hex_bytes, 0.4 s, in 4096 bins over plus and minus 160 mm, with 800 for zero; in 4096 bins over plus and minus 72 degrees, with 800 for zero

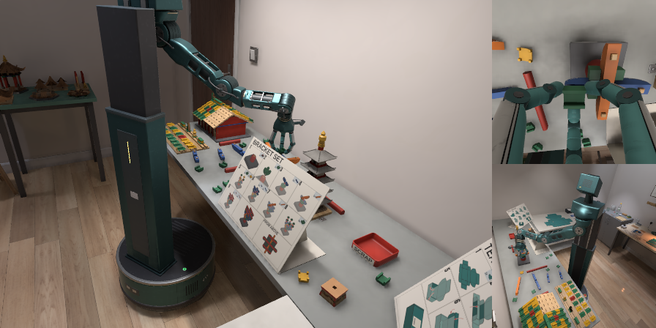R 189 588 1320, 0 100 0, -16 0 -99, 32, tips 0 -24 152, 22 13 153, -20 11 151. Base. Camera 729, 2 45 89, 100 -5 0

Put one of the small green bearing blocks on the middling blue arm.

80680085E800800800E34800800800800800800800800800800800800
